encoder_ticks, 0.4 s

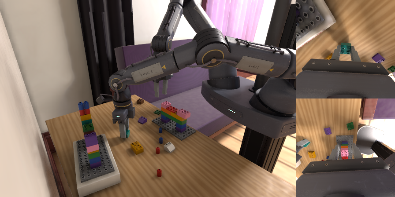R joints 3 35 21 109 -41 51 -68, 429 -132 137, 0 0 -100, -92 -39 0, 41. L joints -18 83 7 39 -28 68 2, 629 -31 32, 0 0 -100, -50 -87 0, 31. Torso joints 488. Base. Camera 721 558 455, -29 -86 -42, -95 32 -1
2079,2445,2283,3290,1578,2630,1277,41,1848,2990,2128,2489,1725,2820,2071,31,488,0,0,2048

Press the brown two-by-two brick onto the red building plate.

2270,2448,2277,3247,1549,2607,966,51,1819,2830,2173,2713,1692,2797,2037,0,487,0,0,2048
